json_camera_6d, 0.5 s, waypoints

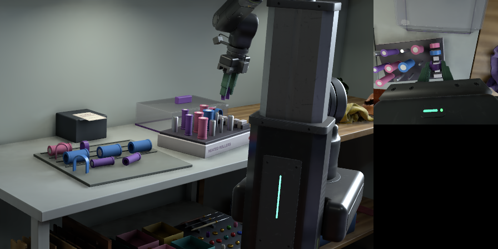R 130 -108 2004, -22 91 34, 61 -15 78, 27. Base. Camera 514, 6 -97 -23
{"arm": {"position": [0.130, -0.108, 2.004], "rotation": [-0.762, -0.379, 0.524, 0.609, -0.147, 0.780], "gripper": 0.027}, "base": [0.000, 0.000, 0.000]}

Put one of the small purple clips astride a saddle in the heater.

{"arm": {"position": [0.130, -0.082, 2.012], "rotation": [-0.768, -0.378, 0.517, 0.604, -0.159, 0.781], "gripper": 0.001}, "base": [0.000, 0.000, 0.000]}
